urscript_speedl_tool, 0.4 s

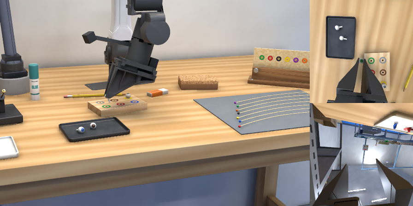R -487 299 941, 53 18 -83, 77 31 56, 75. L -105 359 1186, -28 94 -21, -29 12 95, 13. Camera 421, 1 31 95, 100 -2 0

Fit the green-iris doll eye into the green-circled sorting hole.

speedl(in_tool([0.000, 0.000, 0.000, 0.00, 0.00, 0.00]), a=5) # right
rq_move(0) # right
speedl(in_tool([-0.009, 0.051, -0.017, 0.02, 0.54, -0.45]), a=5) # left
rq_move(220) # left
